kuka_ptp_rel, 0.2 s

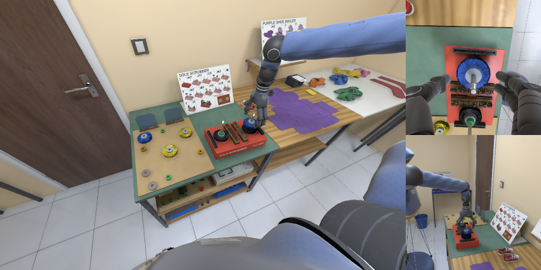R joints 124 57 -131 113 -72 11 -46, 680 -427 928, 0 1 -100, -99 -13 -1, 96, tips 0 -61 176, 15 58 179, -15 58 179. Torso joints 637. Head -12 47. Camera 134 -24 1453, 67 -14 -73, -21 -98 0

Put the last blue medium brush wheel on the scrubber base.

PTP_REL {A1 2.17, A2 -2.10, A3 1.26, A4 0.27, A5 -1.36, A6 2.92, A7 1.58}
GRIP(101.6)
SET_torso({t1 -1.6})
